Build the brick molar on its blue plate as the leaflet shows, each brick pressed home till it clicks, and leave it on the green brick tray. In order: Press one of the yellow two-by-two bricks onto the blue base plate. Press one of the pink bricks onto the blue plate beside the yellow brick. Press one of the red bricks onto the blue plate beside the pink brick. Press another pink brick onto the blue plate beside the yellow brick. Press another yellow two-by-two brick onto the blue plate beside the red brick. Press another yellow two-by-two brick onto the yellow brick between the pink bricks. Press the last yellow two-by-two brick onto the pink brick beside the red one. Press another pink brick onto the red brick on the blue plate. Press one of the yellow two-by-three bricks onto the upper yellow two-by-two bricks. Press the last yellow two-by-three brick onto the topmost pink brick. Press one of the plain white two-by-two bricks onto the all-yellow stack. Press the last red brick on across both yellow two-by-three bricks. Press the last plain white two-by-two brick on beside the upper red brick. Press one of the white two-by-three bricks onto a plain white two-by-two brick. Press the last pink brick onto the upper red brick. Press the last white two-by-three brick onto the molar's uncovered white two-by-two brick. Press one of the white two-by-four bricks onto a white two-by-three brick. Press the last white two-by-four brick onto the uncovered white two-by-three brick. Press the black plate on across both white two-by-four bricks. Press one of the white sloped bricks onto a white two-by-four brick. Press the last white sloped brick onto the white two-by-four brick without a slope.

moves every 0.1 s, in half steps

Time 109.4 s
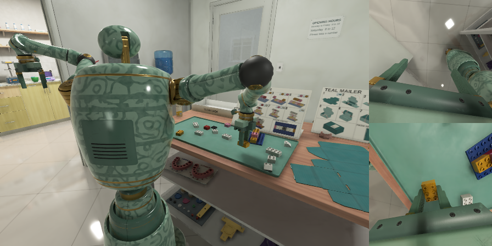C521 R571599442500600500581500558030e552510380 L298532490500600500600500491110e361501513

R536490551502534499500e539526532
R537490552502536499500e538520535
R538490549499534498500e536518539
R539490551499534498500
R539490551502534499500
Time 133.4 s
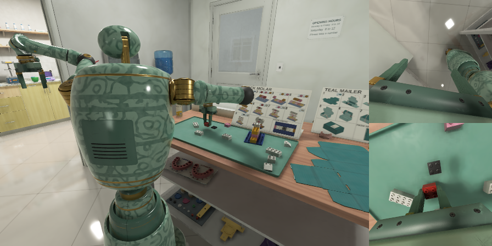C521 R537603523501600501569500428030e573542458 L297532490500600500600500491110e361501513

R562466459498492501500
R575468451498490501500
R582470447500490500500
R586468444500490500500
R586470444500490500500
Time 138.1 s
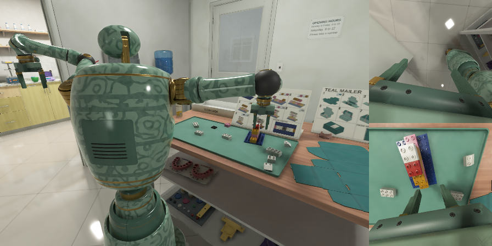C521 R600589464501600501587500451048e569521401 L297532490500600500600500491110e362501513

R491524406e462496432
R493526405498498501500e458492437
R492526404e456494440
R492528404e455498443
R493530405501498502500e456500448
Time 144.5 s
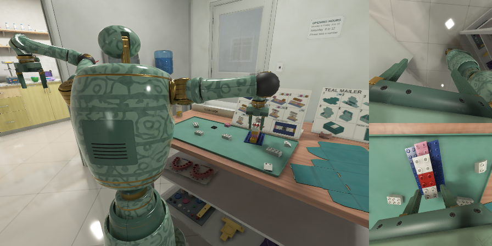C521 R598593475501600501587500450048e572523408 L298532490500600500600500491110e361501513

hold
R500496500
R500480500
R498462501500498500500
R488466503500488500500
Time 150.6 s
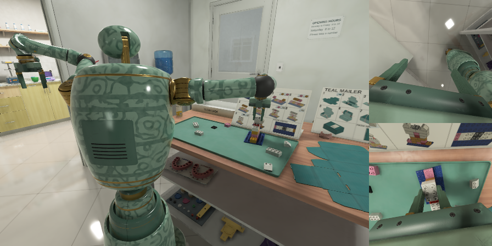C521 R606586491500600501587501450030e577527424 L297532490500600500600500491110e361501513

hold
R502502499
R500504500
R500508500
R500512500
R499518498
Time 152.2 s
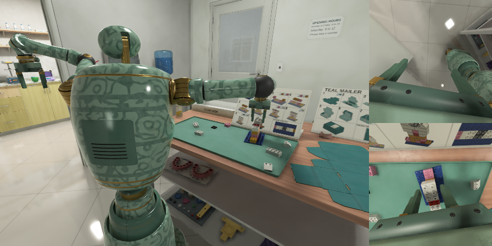C521 R606589491500600500587500450048e577527424 L298532490500600500600500491110e361501513

R500496500
R501480502
R498462504
R486466518500504500500
R469480538500508500500
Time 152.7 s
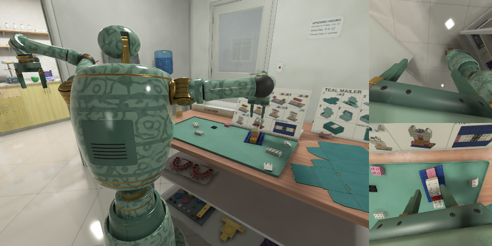C521 R604582494500600501586500448048e577527425 L297532490500600500600500491110e361501513

R457496552500510500500
R451508561500512500500
R449524565500514500500
R449538565500514500500
R447544563500512500500
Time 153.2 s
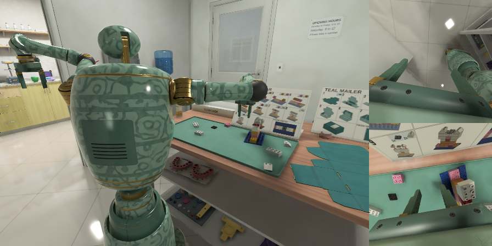C521 R590588511500600500579500438048e577533438 L298532490500600500600500491110e361501513

R449544562502512499500e494522555
R451544561502514499500
R451542561503514501500
R454540555501512502500
R459536551500512500500
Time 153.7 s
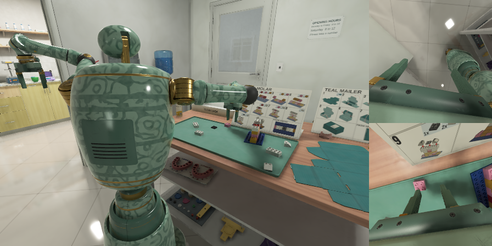C521 R577599528500600500571500429048e574541453 L298532490500600500600500491110e361501513

R469528538500510500500
R478518525502508499500
R489508512502506499500
hold
hold
hold
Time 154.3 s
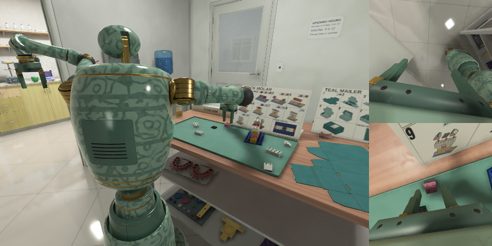C521 R573603533500600501566500425048e572544459 L297532490500600500600500491110e361501513

hold
hold
R502498499
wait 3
R499514498
R499528498
R500528500
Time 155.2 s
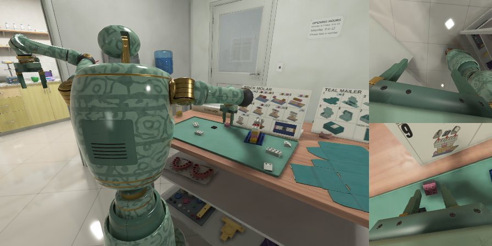C521 R573605533500600501566500425048e572545459 L297532490500600500600500491110e361501513

R500520500
hold
R499502498
hold
R502500499500500500460
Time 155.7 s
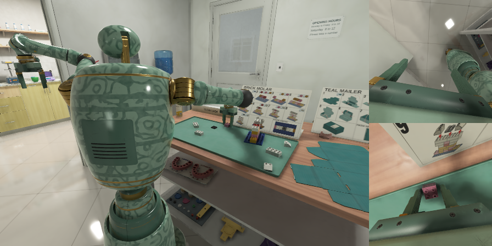C521 R573609533500600501566500425048e572546460 L297532490500600500600500491110e361501513

R500498500500500500460
R499498498501500502460
R499498498500500500490
R500488500500500500490
R500468500500500500490
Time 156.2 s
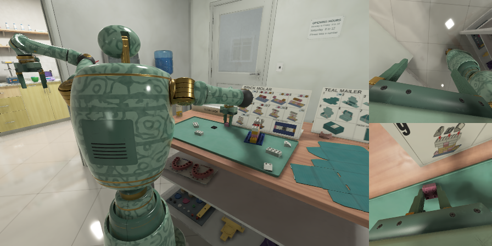C521 R573608533500600501566501425030e572546459 L298532490500600500600500491110e361501513

R507456489500498500500
R516454469500494500500
R526458451500490500500
R535458436500488500500
R539460426498488501500
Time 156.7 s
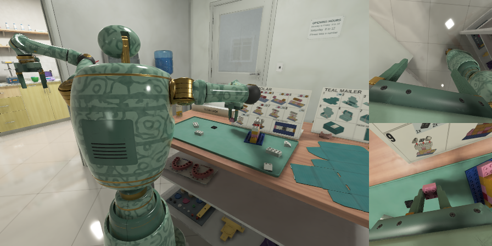C521 R579596523500600501571501430030e576539449 L298532490500600500600500491110e361501513

R543458421498488501500
R543456421500486500500
R543456421500486500500
R544456419498488501500
R543458421498488501500
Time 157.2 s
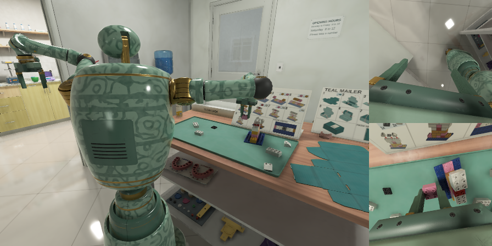C521 R591585501500600501580501439030e577529428 L297532490500600500600500491110e361501513

R540466424498486501500
R539480426500486500500e489480441
R534492437499488498500
R525500454499490498500
R516506473498494501500
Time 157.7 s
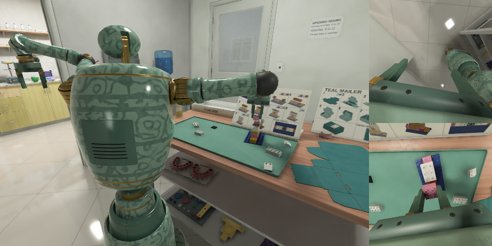C521 R601580482500600501587500450030e574523414 L297532490500600500600500491110e361501513

R505508490498498501500
R501508497
hold
hold
hold
R500508500502500499500
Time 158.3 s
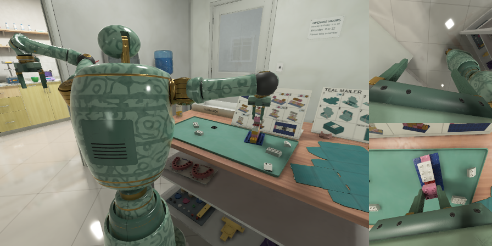C521 R601582482500600500587500450030e574523414 L297532490500600500600500491110e361501513

R501514502
R501516502
R500516500
R501512502
R501510502
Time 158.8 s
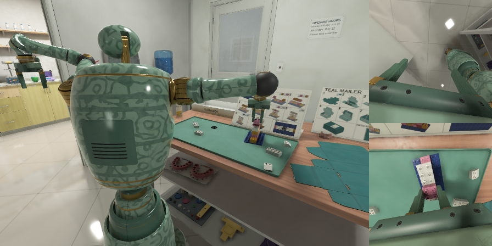C521 R602586482500600501587500450030e574523414 L297532490500600500600500491110e361501513

R500512500
R500512500
R500518500
R500522500
R502522499
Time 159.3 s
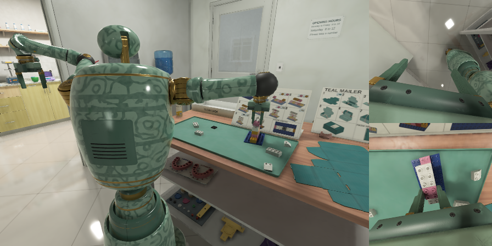C521 R602589482501600501587500450030e575524415 L297532490500600500600500491110e361501513

hold
hold
hold
R501508497
R501500497500500500518
R499498498
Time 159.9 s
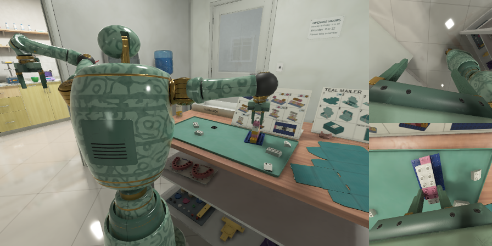C521 R602589482501600501587500450047e574524414 L298532490500600500600500491110e361501513

hold
hold
R502494499
R502478499
R496464500500498500500
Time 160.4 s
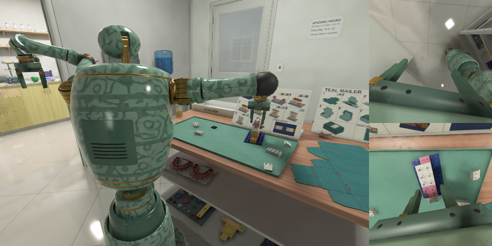C521 R602588482501600501587500450048e574523414 L298532490500600500600500491110e361501513

R479466504500490500500
R459478509500480500500
R443490514500472500500e500502500
R432500516498468501500e501504502
R428510517500466500500e501504502
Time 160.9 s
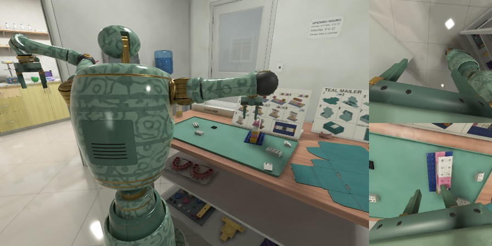C521 R590582485501600501595499469048e574522413 L297532490500600500600500491110e361501513

R423516517501464502500e503506508
R423518517499466503500
R426520518498466501500
R426520518500466500500
R426520518501466502500
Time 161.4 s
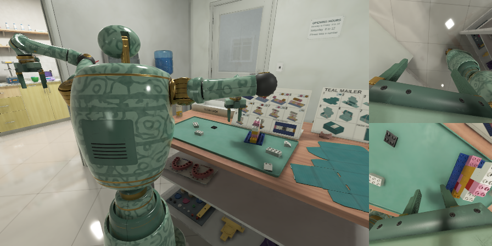C521 R569587490501600501600499502048e575524417 L297532490500600500600500491110e361501513

R425520516499466503500
R425520516500466500500
R426520518500466500500
R426522518499466503500
R426524518501466502500
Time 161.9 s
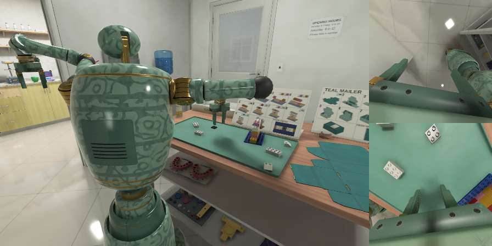C521 R548593495500600501594500534048e577529428 L297532490500600500600500491110e361501513

R425524516500466500500
R427526515500466500500
R430528516501466502500
R434528515501466502500
R443524514500466500500e490524556
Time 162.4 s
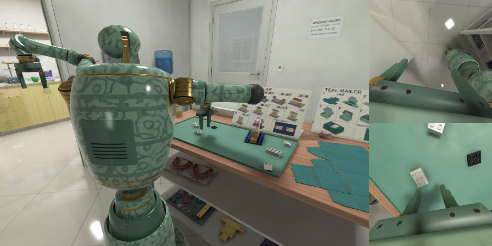C521 R528600500500600501578499563048e576539444 L297532490500600500600500491110e361501513

R454518510500470500500e491518543
R471512506500476500500
R485506502
R497500499501496502500
hold
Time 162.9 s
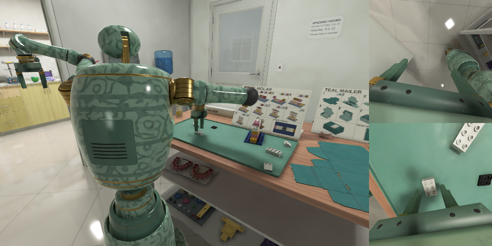C521 R521603501500600501565499576048e575542451 L297532490500600500600500491110e361501513

R500500500500500500500
R500500500
hold
R501502497
R499514498
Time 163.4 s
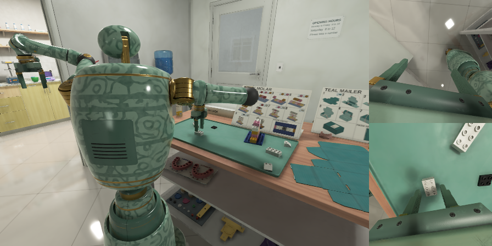C521 R521603501500600501565499576048e575542451 L297532490500600500600500491110e361501513

R499526498500502500500
R499526498
R499518498
R500508500
hold
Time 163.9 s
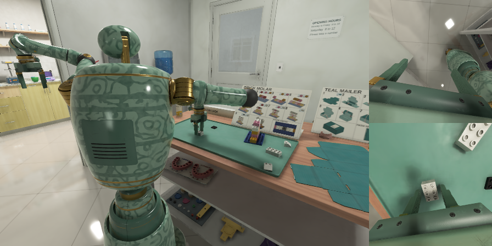C521 R521609501500600501565499576048e574544452 L297532490500600500600500491110e361501513

hold
R501500497500500500460
R501500497500500500460
R500500500500500500460
R500498500500500500490
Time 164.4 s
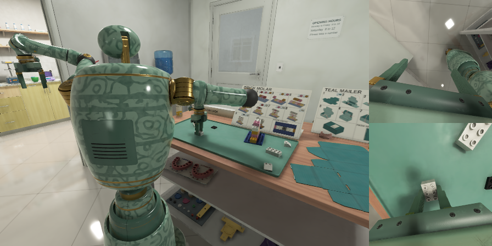C521 R521609501500600501565499576030e574544452 L297532490500600500600500491110e361501513

R500494500500500500490
R500478500500500500490
R502460499500502500500
R516456492500512500500
R535464485500522500500
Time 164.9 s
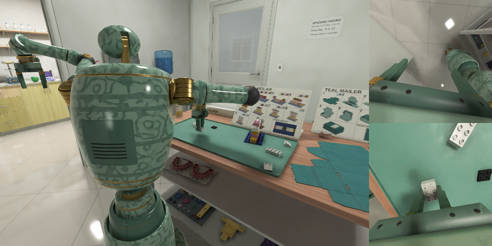C521 R524601500500600501570499571030e575541450 L297532490500600500600500491110e361501513

R556468480500530500500
R567472475499534498500
R575470472499538498500
R576470471500538500500
R576470471500538500500
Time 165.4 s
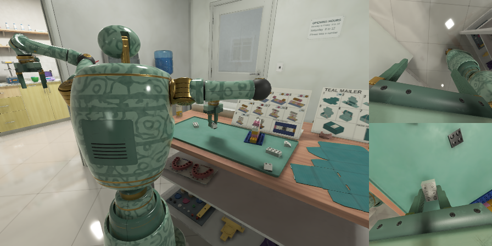C521 R541594494500600501588500547030e577531431 L297532490500600500600500491110e361501513

R575470470500538500500
R578472470500538500500
R578474470499538498500e488478444
R578474470499538498500e488484454
R578476470500538500500e487484456
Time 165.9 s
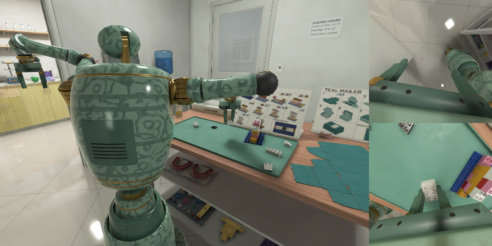C521 R564586485500600501600500508030e574523414 L297532490500600500600500491110e361501513

R580480469500538500500e487484464
R580482469499538498500e488488470
R580480469499536498500e490490476
R578482470499536498500e492492479
R572486472501538497500
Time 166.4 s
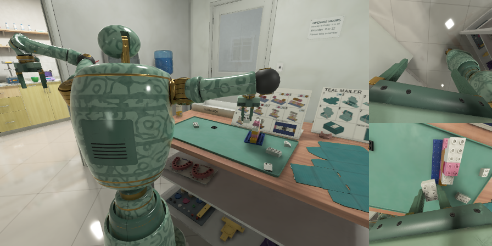C521 R586581477500600501596501472030e571520406 L297532490500600500600500491110e361501513

R565490476502538499500
R549496481500532500500
R535500488499526498500
R519506493499514498500
R505510497500504500500
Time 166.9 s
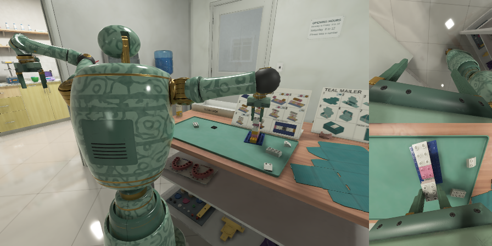C521 R597581473500600501587500451030e571519405 L297532490500600500600500491110e361501513

hold
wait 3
R500500500
hold
R498502501
hold
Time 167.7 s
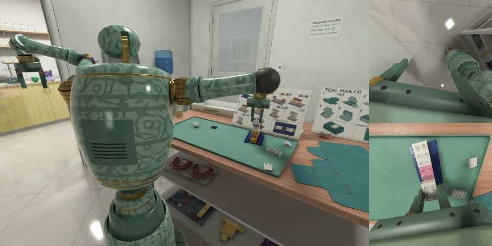C521 R596582473500600501587501451030e571519405 L297532490500600500600500491110e361501513

hold
hold
R501506497
R500514496
R499516498
R500516500
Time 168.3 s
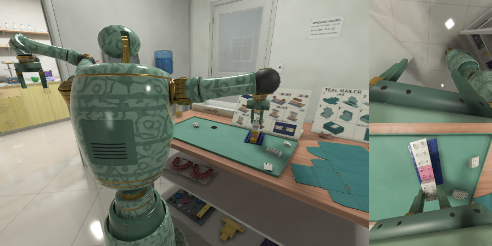C521 R596584473500600501587501451030e571520405 L297532490500600500600500491110e361501513

R501514502
R501512502
R501510502
R500510500
R500518500
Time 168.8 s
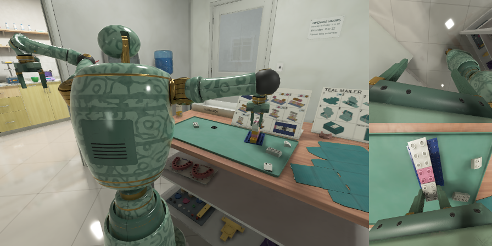C521 R597588473500600501587501451030e571520406 L297532490500600500600500491110e361501513

R500526500
R500524500500500500500e502514499
Re501514497
hold
hold
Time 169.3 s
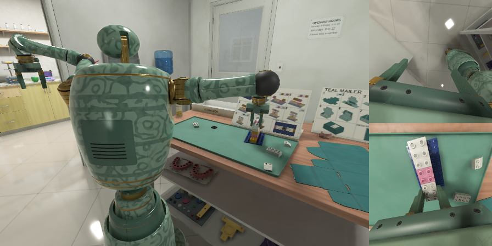C521 R596589473501600502587500450030e571522405 L297532490500600500600500491110e362501513

R500512500
R500502500500500500518
R500500500
hold
R499496498
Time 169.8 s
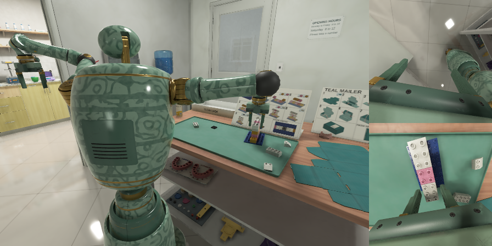C521 R597589473501600501587500451048e571522405 L298532490500600500600500491110e361501513

R499494498
R500478500
R501464497500498500500
R505468485500488500500
R509480473500478500500
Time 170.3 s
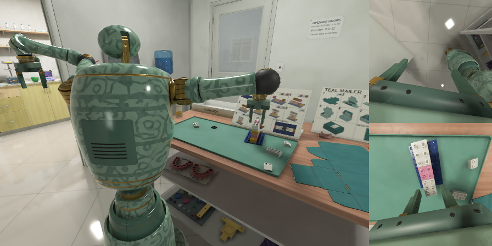C521 R597584473501600502588500452048e570519404 L297532490500600500600500491110e361501513

R512490462500472500500
R512498455500466500500
R512510455500464500500
R511522458498464501500e488500477
R512530459498464501500
